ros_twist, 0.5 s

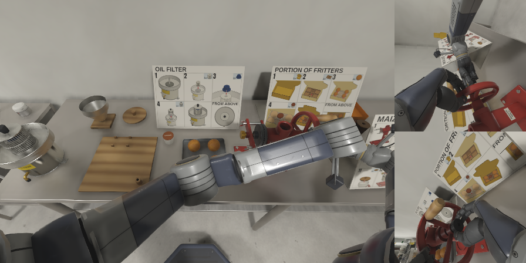R 501 -428 987, 15 99 -5, 91 -15 -37, 25, tips 11 25 124, 25 66 125, 7 65 125, -10 40 59, -21 40 53. L 442 -393 1055, 68 -1 -73, 1 100 0, 12, tips 16 -33 124, 24 -60 125, 7 -60 124, -10 -43 56, -22 -42 51. Base. Head 0 50. Camera 111 -4 1478, 64 0 -77, 0 -100 0

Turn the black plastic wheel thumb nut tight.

right_twist: {linear: {x: -0.001, y: -0.001, z: 0.001}, angular: {x: 0.00, y: 0.00, z: 0.00}}
right_gripper: {position: 0.029}
right_thumb: {thumb_x: -0.016, thumb_y: -0.066, thumb_z: 0.021}
right_index: {index_x: 0.005, index_y: 0.034, index_z: 0.008}
right_middle: {middle_x: 0.003, middle_y: 0.031, middle_z: 0.011}
right_ring: {ring_x: 0.000, ring_y: -0.002, ring_z: 0.004}
right_little: {little_x: -0.001, little_y: -0.002, little_z: 0.002}
left_twist: {linear: {x: 0.000, y: 0.000, z: 0.000}, angular: {x: 0.00, y: 0.00, z: 0.00}}
left_gripper: {position: 0.000}
left_thumb: {thumb_x: 0.000, thumb_y: 0.000, thumb_z: 0.000}
left_index: {index_x: 0.000, index_y: 0.000, index_z: 0.000}
left_middle: {middle_x: 0.000, middle_y: 0.000, middle_z: 0.000}
left_ring: {ring_x: 0.000, ring_y: 0.000, ring_z: 0.000}
left_little: {little_x: 0.000, little_y: 0.000, little_z: 0.000}
cmd_vel: {linear: {x: 0.000, y: 0.000}, angular: {z: 0.000}}
head: {pan: 0.00, tilt: 0.00}
